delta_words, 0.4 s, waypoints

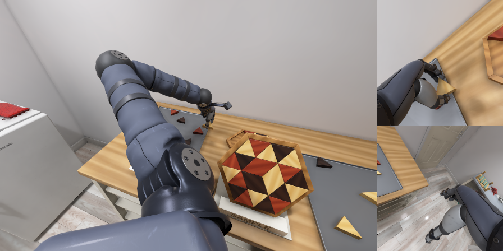R 577 184 -202, 0 100 0, 98 0 18, 96, tips 15 -12 123, 21 106 124, 4 106 125, -13 107 122, -28 104 102. L 108 445 604, 0 100 0, -37 0 -93, 37, tips 15 -19 125, 24 -71 126, 6 -72 125, -10 -41 59, -22 -41 53. Base. Head 80 37. Camera 525, 0 61 80, 100 0 0

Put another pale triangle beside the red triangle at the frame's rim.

R right 0 tipaway 0 L right 115 near 11 ccw 1 close 4t500498500i499502500m500502500r500500504l501501503 B500500501 E500500
